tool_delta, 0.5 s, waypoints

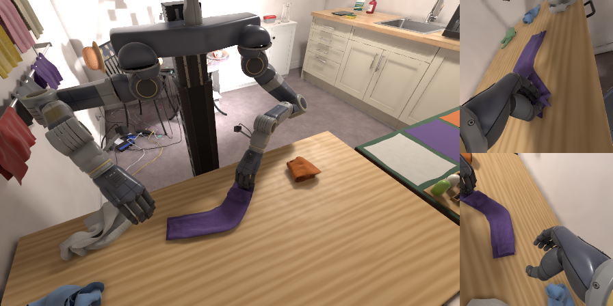R -257 492 335, 0 100 0, 86 0 -50, 50, tips 15 14 124, 21 79 125, 4 80 125, -13 80 122, -28 82 109. L 37 655 554, -2 100 -5, 55 5 83, 7, tips 16 -39 121, 21 -59 124, 4 -62 124, -12 -60 122, -28 -62 109. Base. Camera 1449, -2 67 74, 100 3 0

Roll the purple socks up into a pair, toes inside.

R500500500500500500501t500500500i500500500m500500500r500500500l500500500 L501497500500500500494t500497500i500502500m500502500r500501500l500501500 B500501500
